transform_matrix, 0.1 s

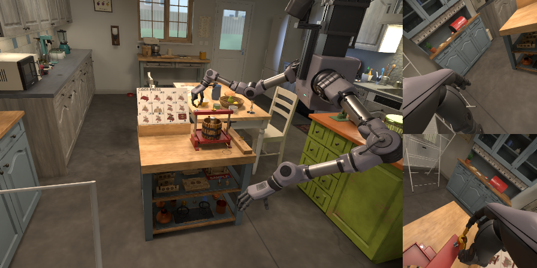R 671 -397 1084, 1 2 -100, 84 55 2, 30, tips 15 15 124, 23 76 126, 5 45 63, -12 43 56, -28 40 51. L 331 482 951, 0 0 -100, -100 0 0, 96, tips 15 12 123, 26 -105 124, 5 -106 125, -16 -106 122, -40 -102 103. Base. Camera 537 1291 1653, 4 -90 -43, -99 -8 7
right matrix: -0.546 0.838 0.009 0.671 0.838 0.545 0.019 -0.397 0.011 0.018 -1.000 1.084; gripper: 0.030; thumb: 0.015 0.015 0.124; index: 0.023 0.076 0.126; middle: 0.005 0.045 0.063; ring: -0.012 0.043 0.056; little: -0.028 0.040 0.051
left matrix: -0.001 -1.000 0.000 0.331 -1.000 0.001 0.000 0.482 0.000 0.000 -1.000 0.951; gripper: 0.096; thumb: 0.015 0.012 0.123; index: 0.026 -0.105 0.124; middle: 0.005 -0.106 0.125; ring: -0.016 -0.106 0.122; little: -0.040 -0.102 0.103
base: 0.000 0.000 0.000

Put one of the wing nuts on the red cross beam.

right matrix: -0.545 0.838 0.011 0.671 0.838 0.545 0.020 -0.397 0.011 0.020 -1.000 1.082; gripper: 0.016; thumb: 0.017 0.033 0.121; index: 0.022 0.058 0.122; little: -0.027 0.040 0.051
left matrix: -0.001 -1.000 0.000 0.331 -1.000 0.001 -0.001 0.482 0.001 0.000 -1.000 0.950
